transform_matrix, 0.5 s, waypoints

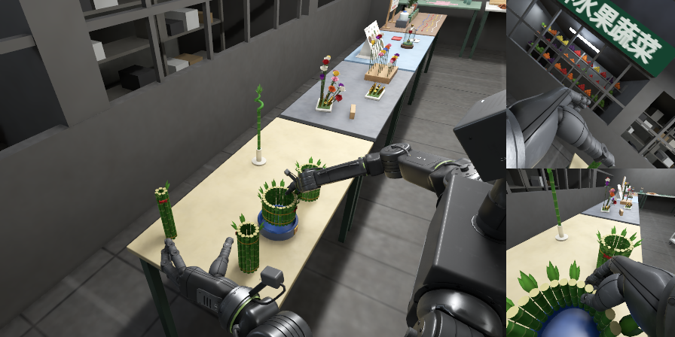R 616 -413 155, 55 14 -83, 7 -99 -12, 8, tips 11 29 104, 19 50 107, 3 49 106, -11 45 100, -23 63 92. L 460 269 605, 65 -76 -7, -76 -64 -10, 81, tips 13 10 103, 18 -89 104, 3 -89 105, -11 -90 102, -24 -88 86. Base. Camera 191 525 1022, 43 -68 -59, -85 -53 -1
right matrix: 0.835 0.073 0.545 0.616 -0.005 -0.990 0.139 -0.413 0.550 -0.119 -0.826 0.155; gripper: 0.008; thumb: 0.011 0.029 0.104; index: 0.019 0.050 0.107; middle: 0.003 0.049 0.106; ring: -0.011 0.045 0.100; little: -0.023 0.063 0.092
left matrix: -0.031 -0.758 0.651 0.460 -0.118 -0.644 -0.756 0.269 0.993 -0.100 -0.070 0.605; gripper: 0.081; thumb: 0.013 0.010 0.103; index: 0.018 -0.089 0.104; middle: 0.003 -0.089 0.105; ring: -0.011 -0.090 0.102; little: -0.024 -0.088 0.086
base: 0.000 0.000 0.000

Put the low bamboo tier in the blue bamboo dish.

right matrix: 0.835 0.073 0.546 0.618 -0.008 -0.989 0.145 -0.414 0.551 -0.125 -0.825 0.139; gripper: 0.000; thumb: 0.013 0.059 0.089; index: 0.018 0.044 0.105; middle: 0.003 0.040 0.103; ring: -0.009 0.035 0.094
left matrix: -0.031 -0.758 0.651 0.461 -0.118 -0.644 -0.756 0.268 0.993 -0.100 -0.069 0.605
